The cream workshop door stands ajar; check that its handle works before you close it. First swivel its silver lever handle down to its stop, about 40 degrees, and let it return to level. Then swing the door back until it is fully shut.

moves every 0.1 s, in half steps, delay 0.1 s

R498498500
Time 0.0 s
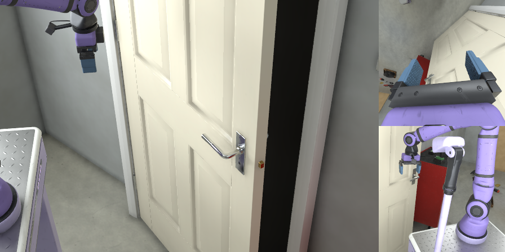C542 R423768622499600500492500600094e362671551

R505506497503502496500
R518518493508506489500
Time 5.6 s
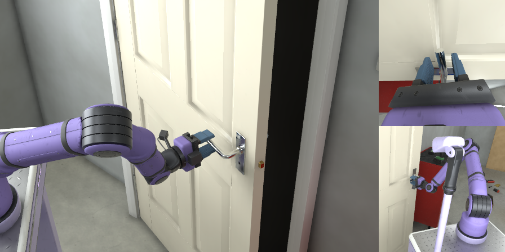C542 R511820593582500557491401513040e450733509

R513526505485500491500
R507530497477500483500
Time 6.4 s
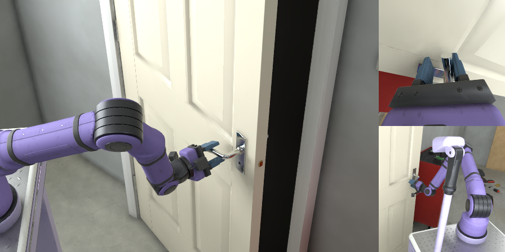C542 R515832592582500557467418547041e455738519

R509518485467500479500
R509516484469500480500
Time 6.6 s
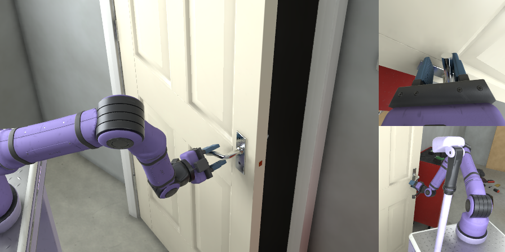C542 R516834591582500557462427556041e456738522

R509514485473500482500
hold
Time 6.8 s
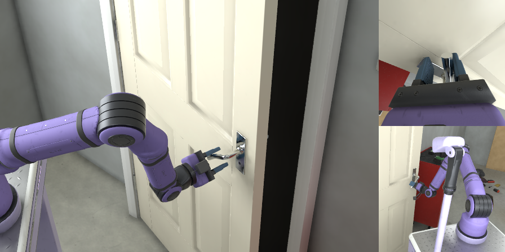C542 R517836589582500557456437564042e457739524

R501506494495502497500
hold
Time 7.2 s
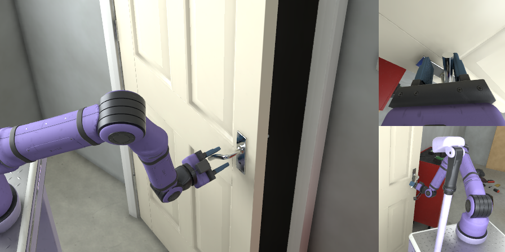C542 R518835589582500557454440566043e457738526

R491492506525500519500
R487482512531500520500
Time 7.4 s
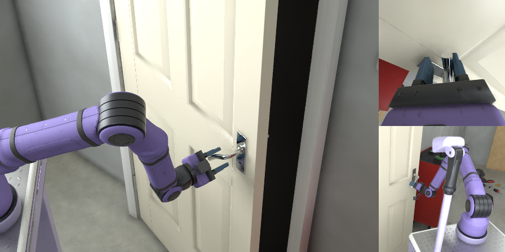C542 R517835590582501557458434562041e457739525

R487476514533500521500
R487476514533500521500
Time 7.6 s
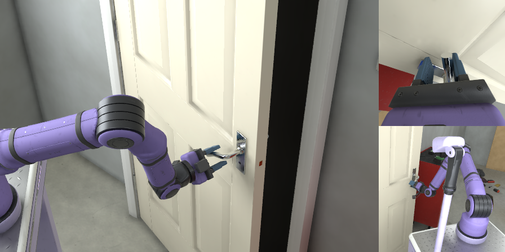C542 R516833591582501557463424554041e456738522

R489474512533500521500
R490474510532500523500
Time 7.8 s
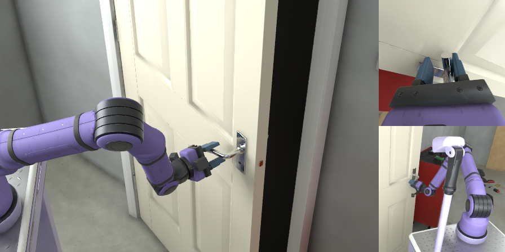C542 R515831592582500557470415544041e456738520

R492474509532500523500
R492472509533500521500
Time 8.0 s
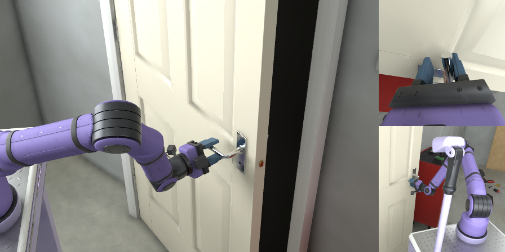C542 R514828593583501556478408533041e455737517

R493472507533498521500
R493468507524498515500e489486484
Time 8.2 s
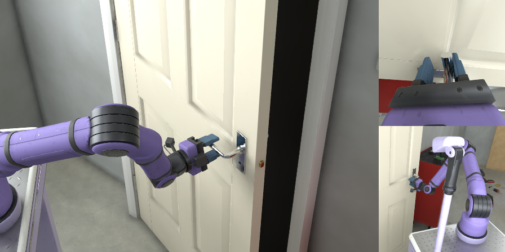C542 R514825594583501556486403522040e454737514

R495466505513500509500
R497476505505500503500
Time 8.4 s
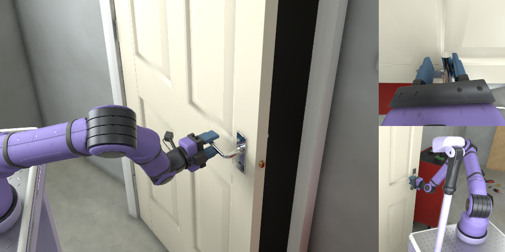C542 R513822595582501557491401514040e452735511

hold
hold
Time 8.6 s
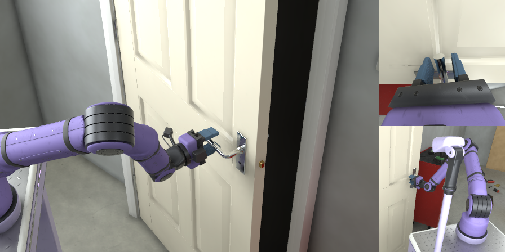C542 R513820595582501557492401513040e451733511

hold
hold
R498498500
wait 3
R498496500500500500460
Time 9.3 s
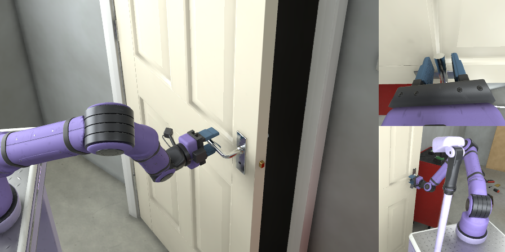C542 R513820595582500557492401513040e451733511

hold
hold
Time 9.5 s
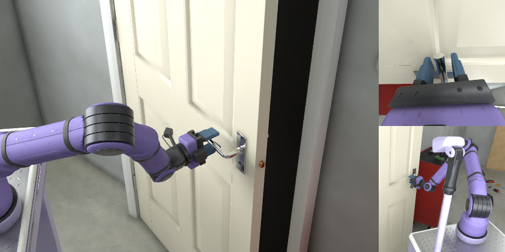C542 R513820595582500557492401513028e451733511

hold
hold
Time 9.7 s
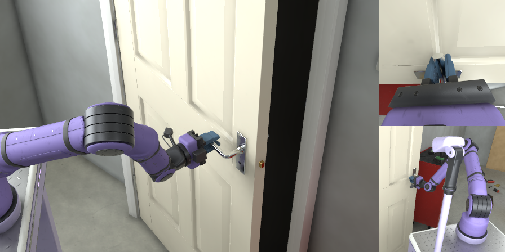C542 R513820595582501557492401512016e451733511

hold
R503498505
R514498511500496500500
R530502522495494495500
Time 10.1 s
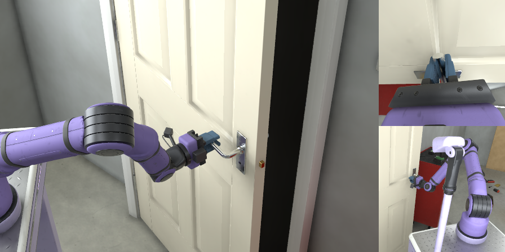C542 R514820595582501557492401512016e451734511

R545510531484490487500
R555516539477488481500
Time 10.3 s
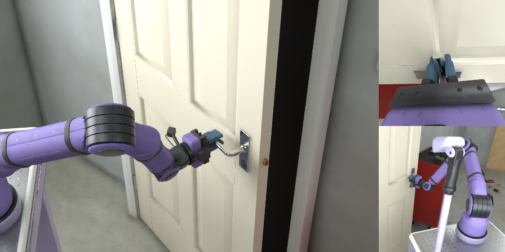C542 R517821597581500559491401513016e452735512

R561518543474488478500
R564520545474488478500
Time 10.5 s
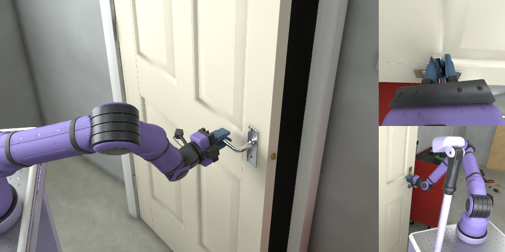C542 R523823601577500563484403520016e455737516

R566518548474488477500
R562518545474490475500
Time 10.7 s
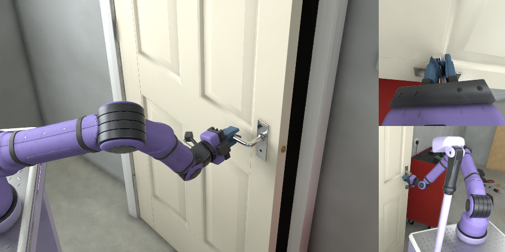C542 R530825607573500568475407528016e457741521

R557518540475492473500
R547516530476494475500
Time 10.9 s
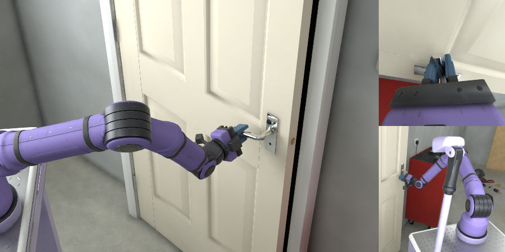C542 R538828612569500572465413534016e460746526

R537514521478496475500
R522508511483500480500
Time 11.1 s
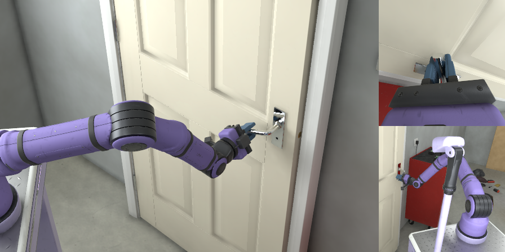C542 R543830616566501575456419539016e462749531

hold
hold
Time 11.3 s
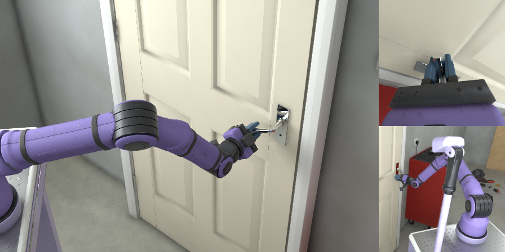C542 R546832618565501576450424543016e463752534

R498496498
hold
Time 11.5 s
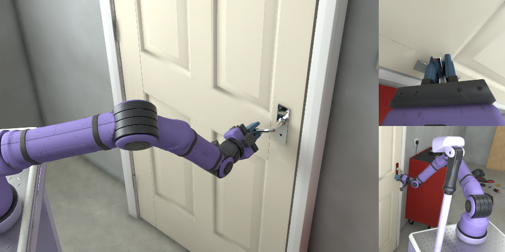C542 R546832618565501576450425543016e463752534

R502496502499502496500
R505496505
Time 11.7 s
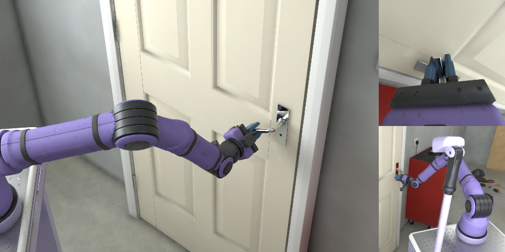C542 R546832618565501576450425544016e463751534

R507496507499500496500
R509496508
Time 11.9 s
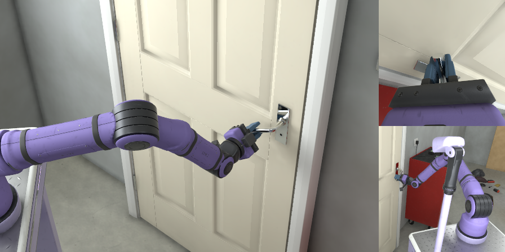C542 R547832618565501576450425543016e463752534

R507496507
R498498500500500500500
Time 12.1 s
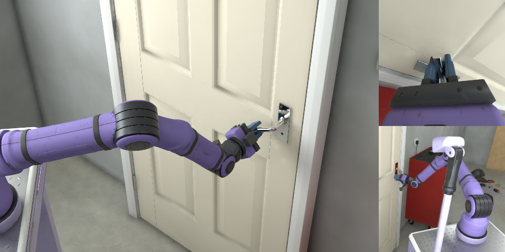C542 R547832619564501577449425543016e463753535

R498496500500500500500
R498496500498500498500
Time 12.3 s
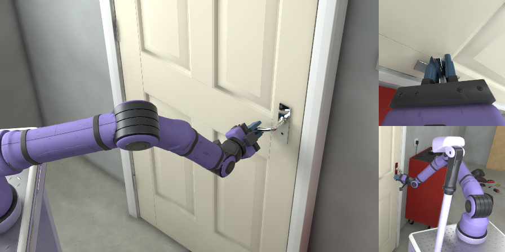C542 R547832619564501577450425543016e463753535

hold
hold
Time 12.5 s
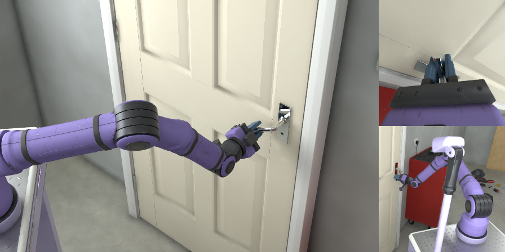C542 R547832619564500577450425543016e463753535

hold
R497486504509500508500
R493476507518500520500
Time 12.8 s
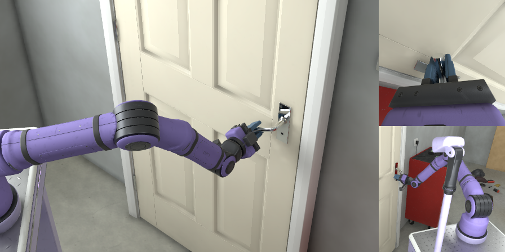C542 R547832619564500577450424542016e463753535

R492472509522500525500
R495472507524500525500
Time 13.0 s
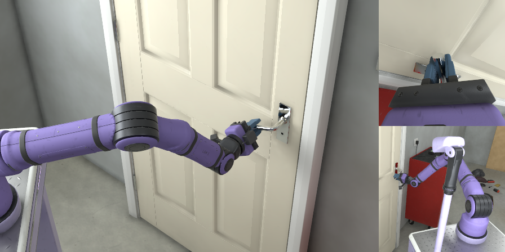C542 R546829620564500577458416535016e463752533

R495470505523500527500
R497470504523500527500
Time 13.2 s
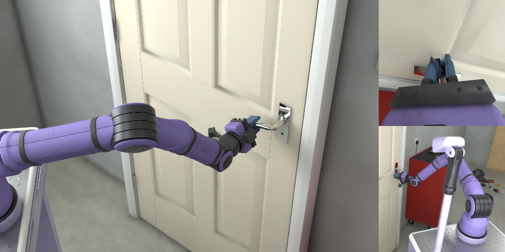C542 R546826621564500577468409527016e462751531

R497472504522500525500
R500476502518500520500
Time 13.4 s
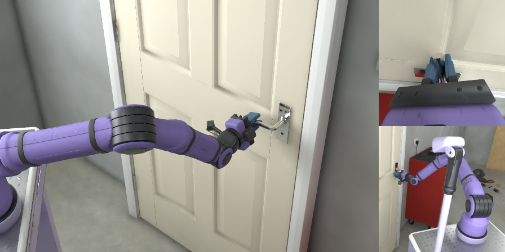C542 R545824621564500577478404519016e462750529

R500482500513500515500
R502486500508500510500
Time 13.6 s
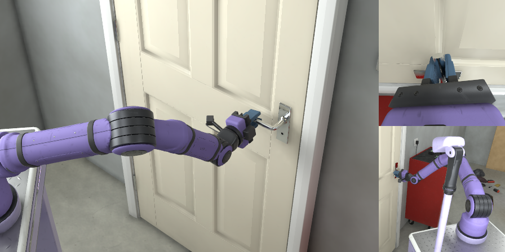C542 R545822621564500577485402512016e461750527

R502492500505500505500
hold
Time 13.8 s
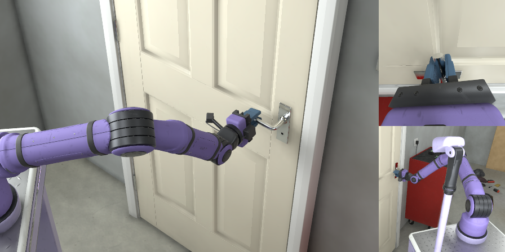C542 R545821621564500577489401509016e461749526

hold
R498498500500500500500
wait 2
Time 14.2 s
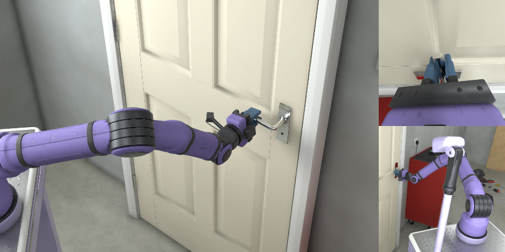C542 R545820621564500577489401509016e461749525

hold
R498498500500500500540
R500498500498500500540
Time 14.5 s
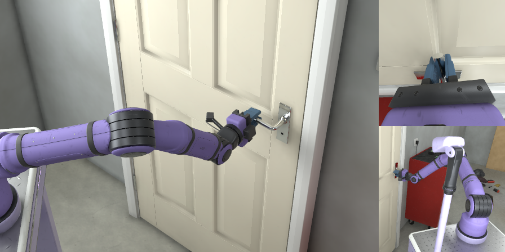C542 R545820621564500577489401509017e461749525

R500498500498500498540
R498498500500500498540
